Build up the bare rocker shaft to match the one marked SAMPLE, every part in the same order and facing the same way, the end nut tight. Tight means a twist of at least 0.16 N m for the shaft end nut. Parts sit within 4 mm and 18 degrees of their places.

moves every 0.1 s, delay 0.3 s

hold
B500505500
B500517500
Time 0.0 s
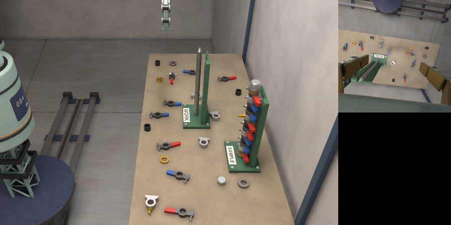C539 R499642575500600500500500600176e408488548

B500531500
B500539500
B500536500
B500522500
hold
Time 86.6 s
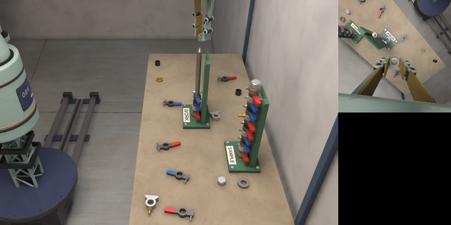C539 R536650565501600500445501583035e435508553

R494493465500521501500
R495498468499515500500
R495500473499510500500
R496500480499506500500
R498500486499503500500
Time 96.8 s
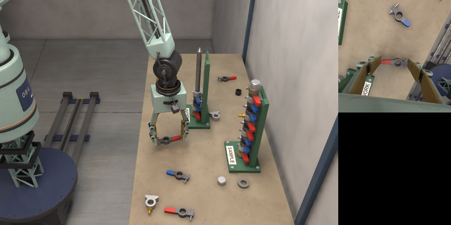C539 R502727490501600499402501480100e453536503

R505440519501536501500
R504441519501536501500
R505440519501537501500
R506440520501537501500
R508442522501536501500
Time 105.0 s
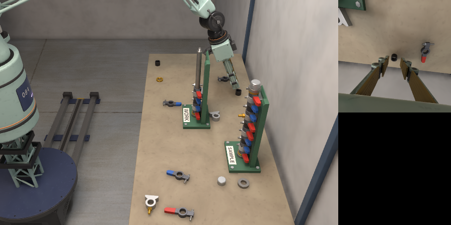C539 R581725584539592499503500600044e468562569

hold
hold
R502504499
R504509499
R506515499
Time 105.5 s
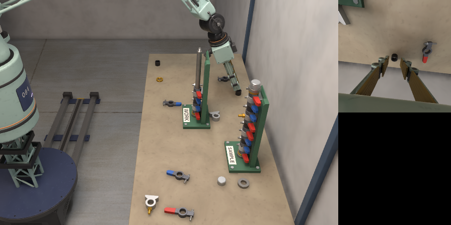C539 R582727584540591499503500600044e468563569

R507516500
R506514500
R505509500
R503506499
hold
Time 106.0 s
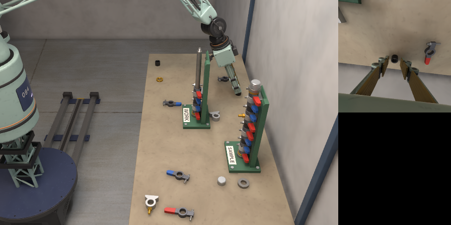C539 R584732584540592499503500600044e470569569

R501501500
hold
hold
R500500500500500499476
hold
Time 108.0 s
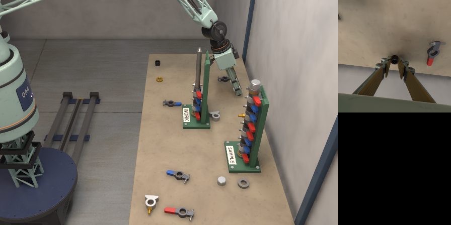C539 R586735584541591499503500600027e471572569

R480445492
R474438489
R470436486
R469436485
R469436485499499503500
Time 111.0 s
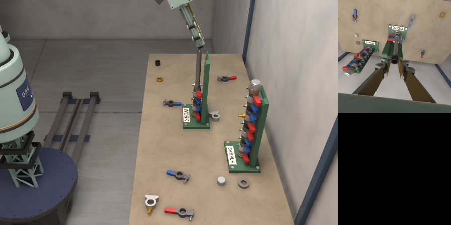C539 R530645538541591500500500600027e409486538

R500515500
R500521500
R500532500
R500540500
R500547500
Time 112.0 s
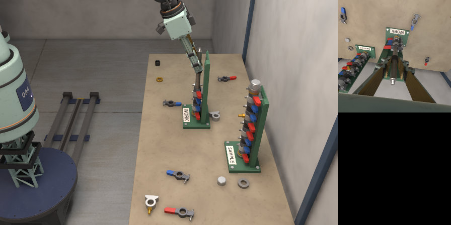C539 R530676538540591500500500600027e427500538

R500519500
R499512500
R499508499
R500505500500500500510
R500502500500500500508
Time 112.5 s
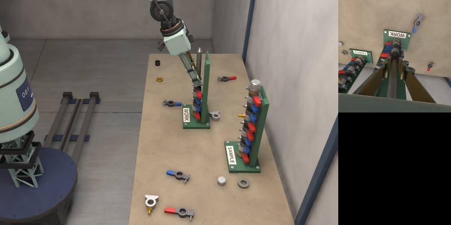C539 R530691538541591500500500600027e438510538

hold
hold
hold
hold
hold
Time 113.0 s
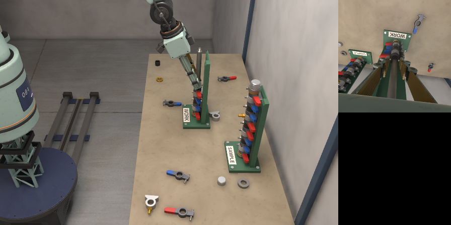C539 R530693538541591500500500600035e439512538

hold
R495498500500500502500
R489495500500500505500
R480490500500500509500
R474488501500500511540
R470487502500500509540
R470488506500499506540
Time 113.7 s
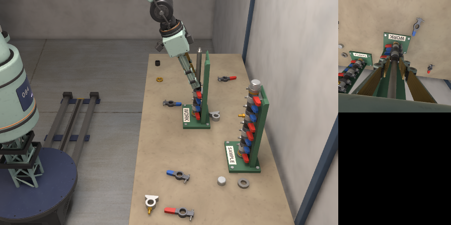C539 R527692538537593500500500600035e438511538

R472489519500497503540
R476492534500494503540
R483496546500489503540
R493501551500484504540
R508507553499478506528
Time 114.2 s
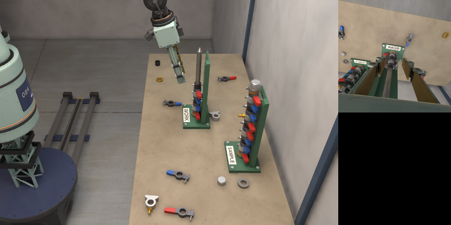C539 R512685543528596501497500600067e430503540

R523512553499472507500
R536518551499467507500
R544521550499465506500
R549523548499465505500
R551524545498465503500
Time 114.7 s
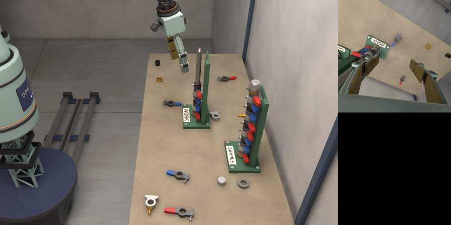C539 R515688569518598506460502592116e432505553

R552525542498466502500
R553525541498467501500
R553526539498468500500
R551525536497469499500
R549525531498472498500
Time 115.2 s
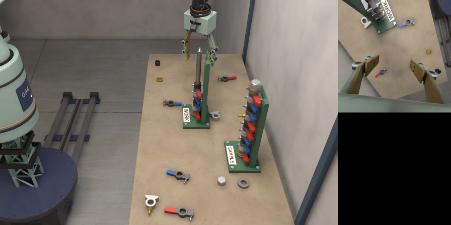C539 R540699592503600506414499551116e452531567

R548526528498475497500
R545527522499479496500
R541529519499484496500
R533530513500490496500
R524531510500495497500
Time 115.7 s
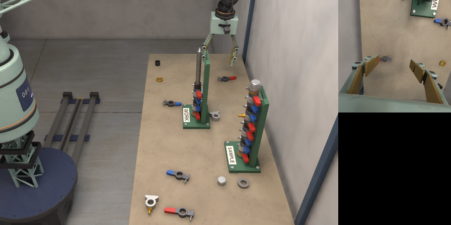C539 R565712609497600501400497501116e467566579

R515526505501498497500
R509521503
R504513500501500497500
R502508500
hold
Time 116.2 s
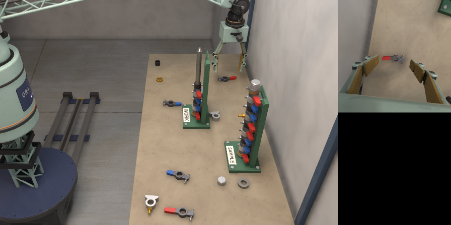C539 R577726615498600499401498487116e474597584

hold
hold
R501500500
hold
R500503500
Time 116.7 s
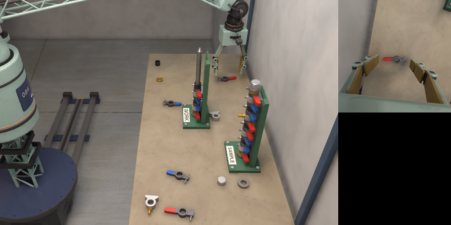C539 R578728615500600500401500487116e474598584

R500507500
R500513500
R500518501500499500500
R500518501
R500514500
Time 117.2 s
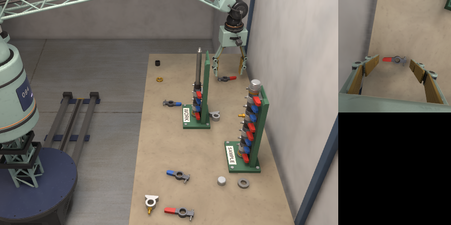C539 R578730615500600500401500488116e474598584

R500507500
R500504500
R500503500
hold
R500500500500500500475
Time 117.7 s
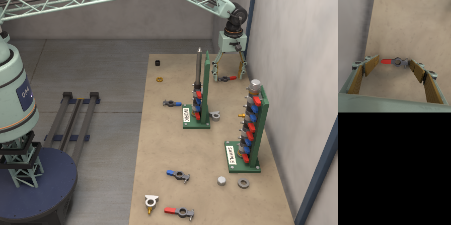C539 R578737615500600500401500487116e475605584

R500500500
hold
hold
hold
hold
hold
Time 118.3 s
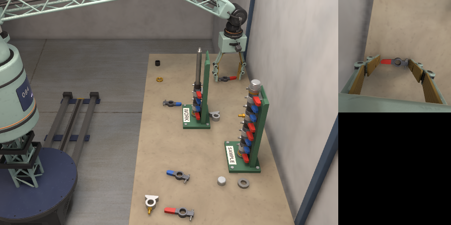C539 R578738615500600500401500487102e475605584

hold
R500494500
R500486499
R497473494500501500500
R494462487
R489452478500502500500
R486446470500503501500
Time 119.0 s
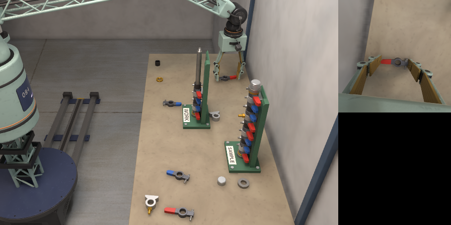C539 R578735615500600500401500487099e474603584

R483444465500505502500
R482444463500507503500
R482446462499514503500
R482446462499522503500
R482446461499530503500
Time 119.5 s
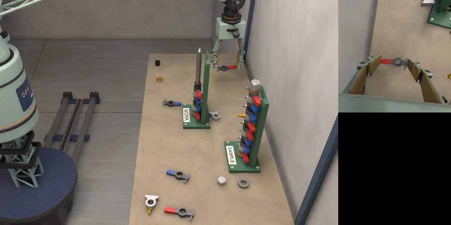C539 R572712603503600501400503492099e469571576

R481446462500534503500
R481447461500537503500
R480448460499537503500
R479450459499537503500
R478451458499537502500
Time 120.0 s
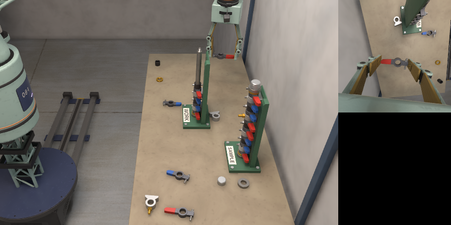C539 R563684583502600501406502534099e459542564

R476455458500537502500
R475459459500535502500
R476467461499532503500
R476472464499528503500
R476480466499522502500
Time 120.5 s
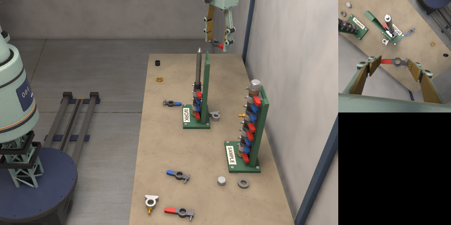C539 R552658561502600501448501585099e445519551

R476485469499517502500
R478492473500512501500
R481496478500508502500
R486499484
R491500490499502501500
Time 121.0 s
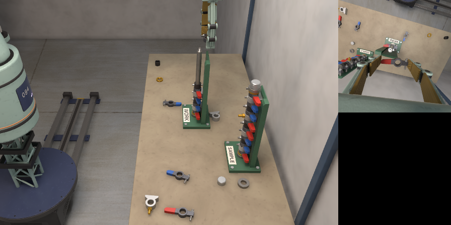C539 R539645543502600500492500600099e433506541

R494502494
R496501496
hold
hold
hold
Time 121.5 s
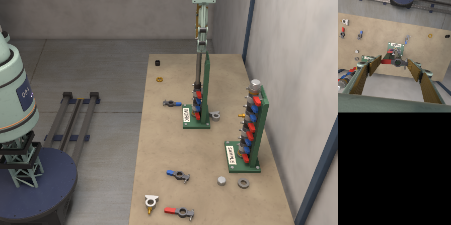C539 R532645535501600500500500600099e429502537

R500504500
R500508500
R500513500
R500514500
R500514500
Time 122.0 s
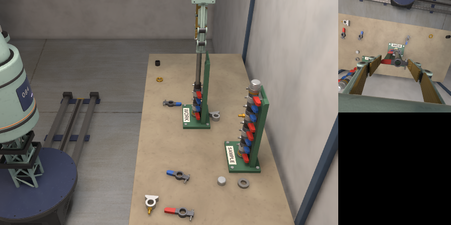C539 R531646534500600500500500600099e429502536

R500512500
R499512500
R499516500
R500525500
R500533500
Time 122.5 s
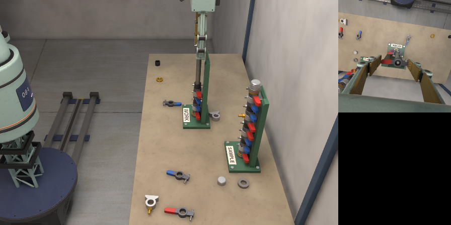C539 R532653534500600500500500600099e432504536

R501541500
R500544500
R500544500
R500538500
R500529500
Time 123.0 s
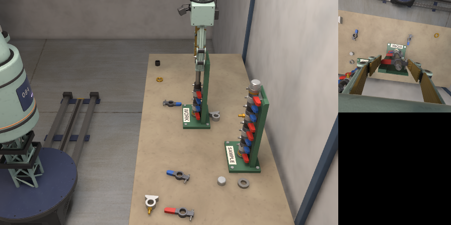C539 R531667534500600500500500600099e438511536

R500522500
R500515500
R500510500
R500507500
R500504500500500500510
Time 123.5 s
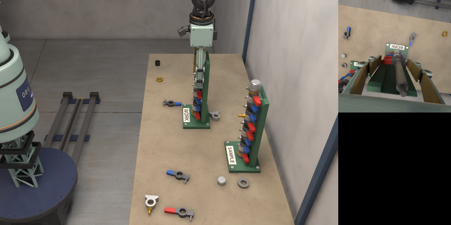C539 R531686534500600500500500600099e446520536

R500502500500500500508
hold
hold
hold
hold
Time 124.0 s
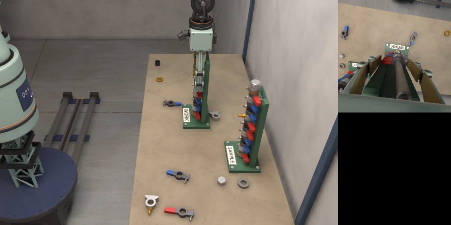C539 R532690535500600500500500600104e448522536

hold
hold
R494497500
R487494500
R477489500
R470487500500500500460
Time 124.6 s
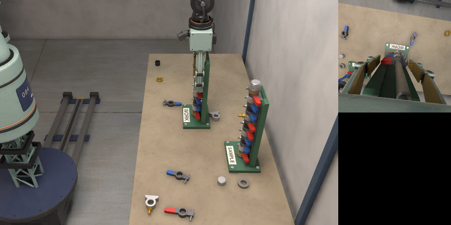C539 R531690535500600500500500600108e448522536

R470488496500500501460
R475492490500499501460
R480501476500498502460
R482507462500495501472
R483513449500488501500
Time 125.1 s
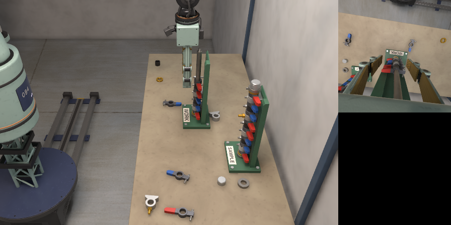C539 R519684533501600500500500600086e440512536

R482516441500480501500
R482516437500475501500
R482517436499472501500
R483518436499472500500
R484519436498472500500
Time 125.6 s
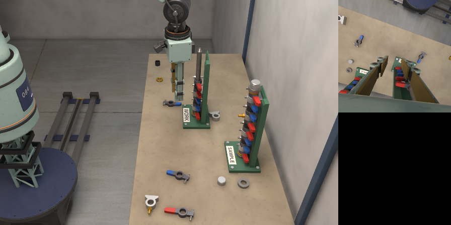C539 R509690510501600501478500597051e437511522

R484518436498472500500
R485518437498471500500
R485519436498471500500
R485520437498471500500
R485520437498471500500
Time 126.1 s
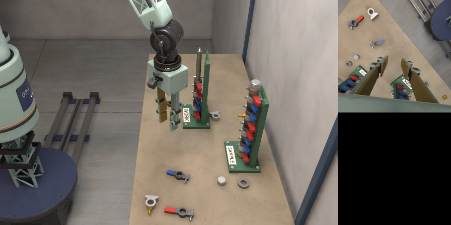C539 R501699476500600502432499573051e437517499

R485521438498472500500
R486522441498475499500
R487522445498478499500
R489522451497484499500
R490523457497491500500
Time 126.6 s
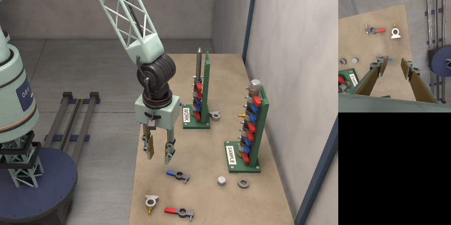C539 R493710443500600502404499529051e436526476

R492521466
R494519474
R497516484
R499512491
R500508496
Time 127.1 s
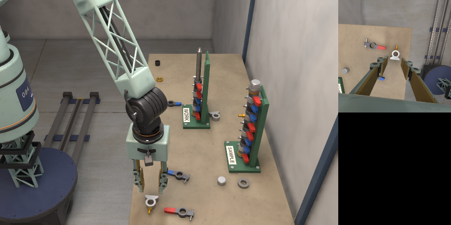C539 R487721421500600502400499509051e434538459

R500505499
hold
hold
hold
hold
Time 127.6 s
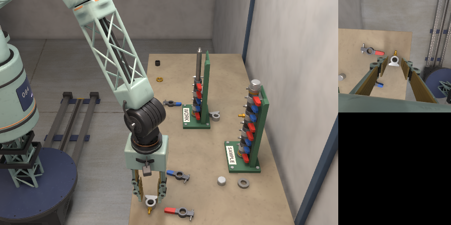C539 R487726417500600500400500510051e434543455

R501505500
R501510500
R501516500
R500517500
R500515500
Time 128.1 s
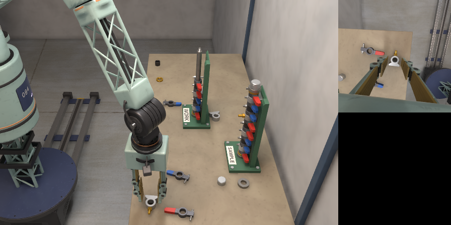C539 R487727417500600500400500510051e435543455

R500511500
R500506500
R500504500
hold
hold
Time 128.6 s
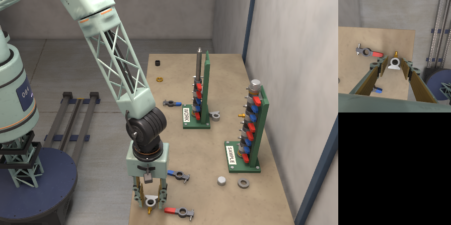C539 R487734417500600500400500510051e437549453

R500499500500500500475
hold
hold
hold
hold
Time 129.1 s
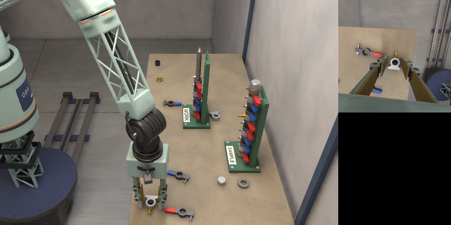C539 R487735417500600500400500510048e438550453

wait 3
R500494500
R501486501
R503474508
R507466517
R511458529500502501500
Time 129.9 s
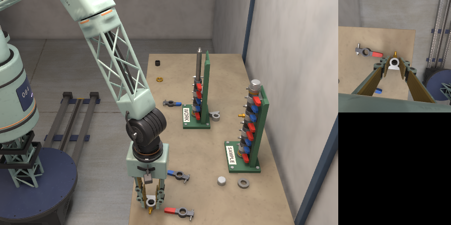C539 R487735417500600500400500510034e437549453

R515453539501506501500
R518451545501513501500
R519451547501518501500
R519452548502522501500
R519453548502525501500
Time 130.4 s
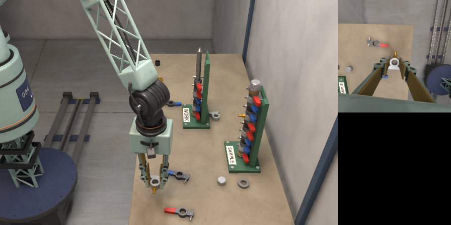C539 R491716428501600499401501514034e435534465

R519453548502526500500
R519452549502526501500
R519453549502525501500
R521454550502525501500
R521455551502525500500
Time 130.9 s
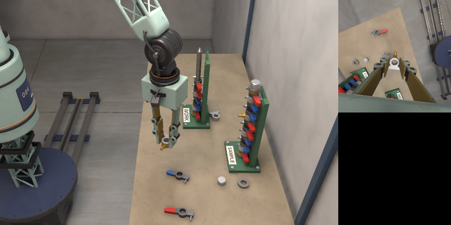C539 R501691453501600498414502552034e431516486

R520456552502525500500
R520458553502525500500
R521460554502525500500
R522464556502525500500
R522466557501524500500
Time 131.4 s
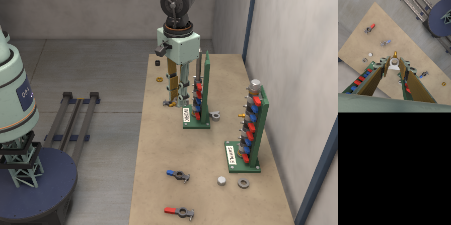C539 R511667479500600499446501584034e426503506

R522471558501522501500
R521476558502519500500
R520483555502514500500
R517489550502508500500
R515495542
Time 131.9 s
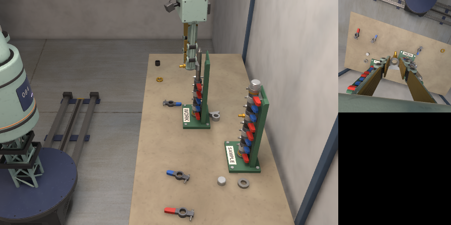C539 R521648508500600498488502599034e424498524

R512499534
R508501524
R505501516501499499500
R503501509
R502501505
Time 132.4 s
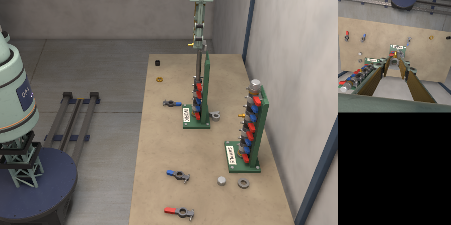C539 R530642533499600499501501600034e427500536

R501501502
hold
hold
R499503500
R499508500
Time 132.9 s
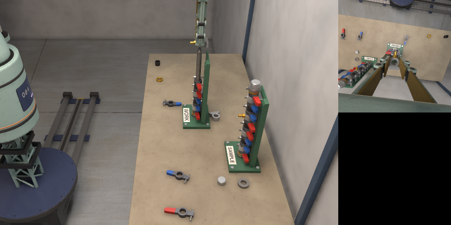C539 R531643538500600500500500600034e428501538

R500513500
R500514500
R500513501
R500512501
R500512500
